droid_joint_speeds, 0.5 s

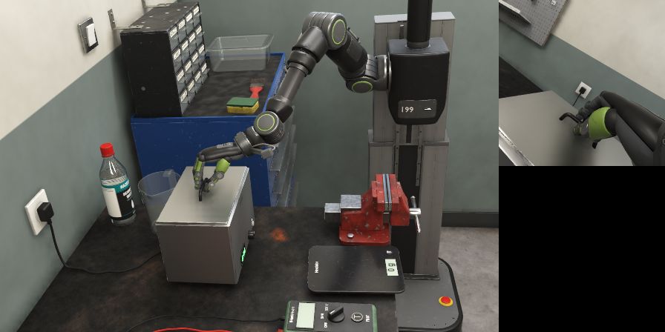R joints 145 20 -25 91 77 35 -43, 521 -542 1006, 30 -37 -88, 13 -90 42, 5, tips 16 41 114, 25 64 113, 6 59 114, -11 57 112, -28 74 99. Torso joints 749. Camera 1613 -182 1668, -86 -19 -48, -16 98 -9

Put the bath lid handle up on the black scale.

[0.00, 0.00, 0.00, 0.00, 0.00, 0.00, 0.00, 0.95, 0.000, -0.004, 0.000, 0.000, -0.007, -0.001, 0.000, -0.001, 0.001, 0.000, 0.000, 0.000, 0.000, 0.000, 0.000, 0.000]
